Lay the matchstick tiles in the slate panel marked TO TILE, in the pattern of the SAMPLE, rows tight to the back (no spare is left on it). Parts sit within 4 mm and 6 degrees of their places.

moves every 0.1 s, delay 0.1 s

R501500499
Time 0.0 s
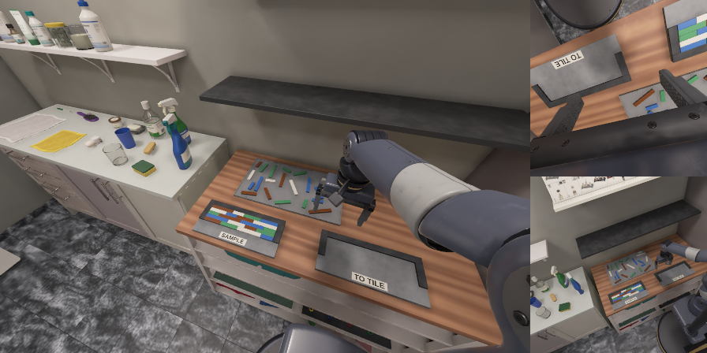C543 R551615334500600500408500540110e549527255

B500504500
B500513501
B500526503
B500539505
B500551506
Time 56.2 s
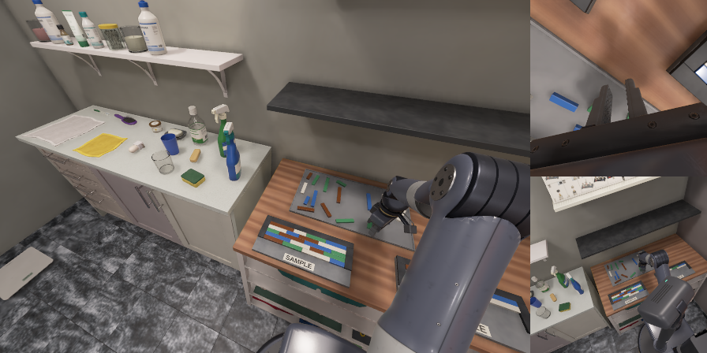C543 R601665353500600500415500447022e574549297

R462501534501510500500
R462502535501510501500
R461502535500510501500
R463503534500509500500
R465504531501508500500
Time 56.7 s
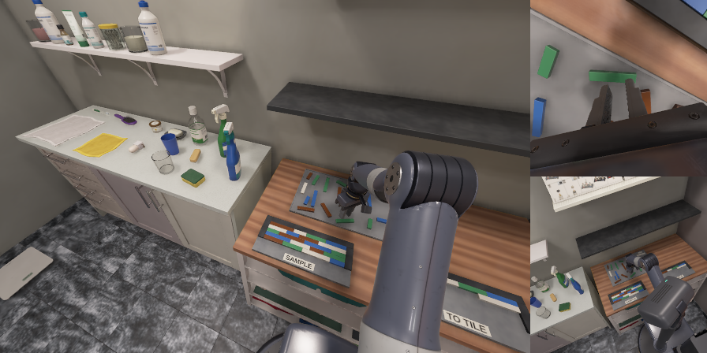C543 R579666372500600499407500464022e564556307

R471504526501507500500
R483502515
R494500504500502501500
hold
hold
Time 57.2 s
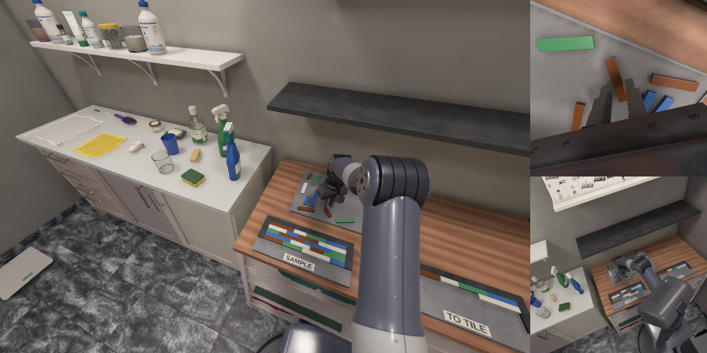C543 R567668384500600499404500474022e558563314

R501499499
hold
R501499498
R502499498
hold
hold
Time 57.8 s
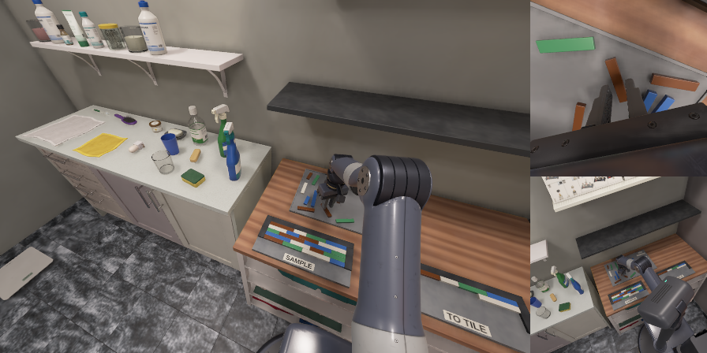C543 R567668384499600500403499474022e558562314

hold
R500506499501500500500
R500513499
R501515498
R501513499
R500507499
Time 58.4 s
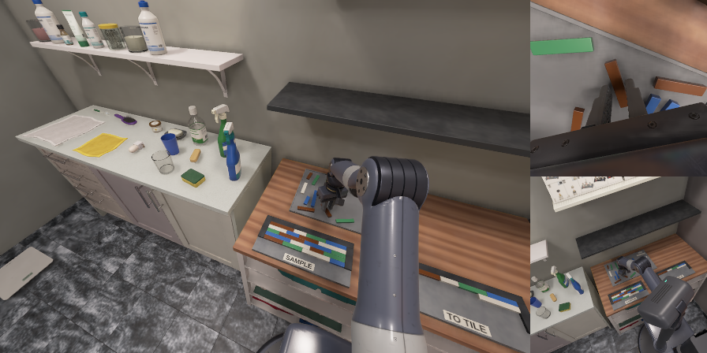C543 R567673384500600500403500474022e559564315

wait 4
R501499499500500500478
hold
hold
R500499498
hold
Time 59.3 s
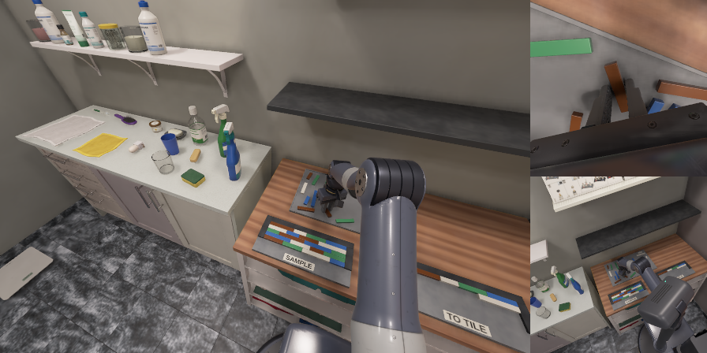C543 R567675384500600500403500474022e559566316

R500499499
hold
hold
R500498499
R500491499
R502484497501499500500
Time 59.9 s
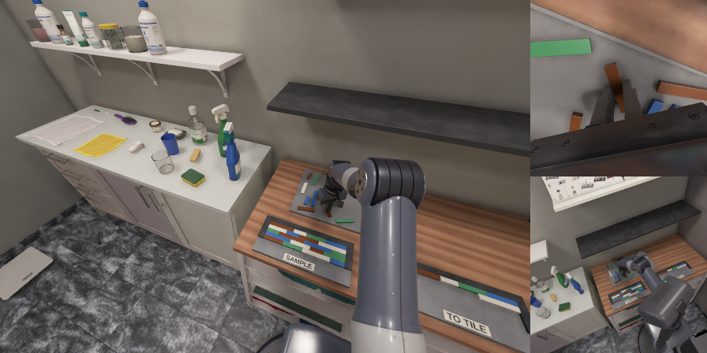C543 R567675384500600500403500474015e559565316

R514483486500496500500
R527487474500492500500
R535490467500490500500
R537492464500489500500
R538493463500489500500
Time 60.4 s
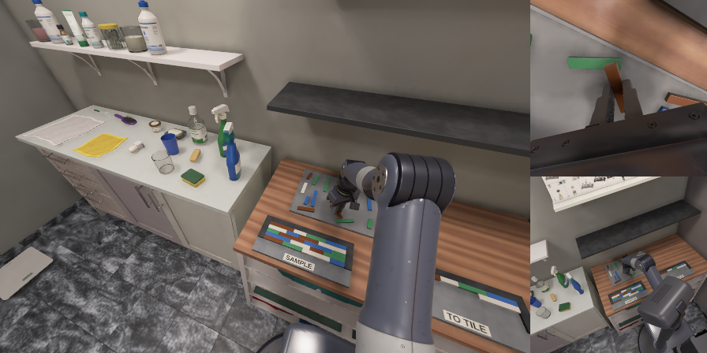C543 R577668375500600501407500464015e563557309

R538494463500489499500
R538495462499489499500
R538495462499488500500
R539496463500488500500
R538497464500489499500
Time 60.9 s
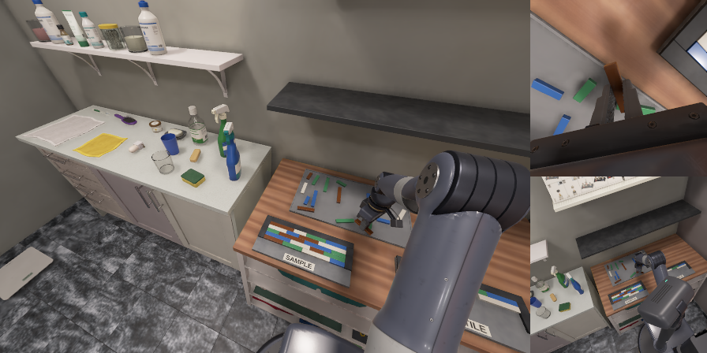C543 R598665355500600500417500445015e573549297

R539498463500489499500
R538498463500489500500
R538499463500488500500
R539500462500488500500
R539501462499488500500
